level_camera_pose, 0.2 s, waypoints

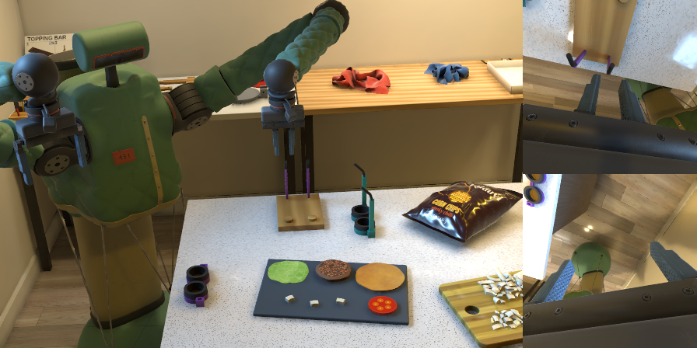R -469 612 1310, 0 100 0, -80 0 -60, 110. L 18 770 1695, 0 100 0, -100 0 -1, 28. Base. Camera 936, -3 44 90, 100 6 0
R383653577500600500420500440110 L505692674500600500400500499028 B500500500

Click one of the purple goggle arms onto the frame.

L505693674500600501400500499028
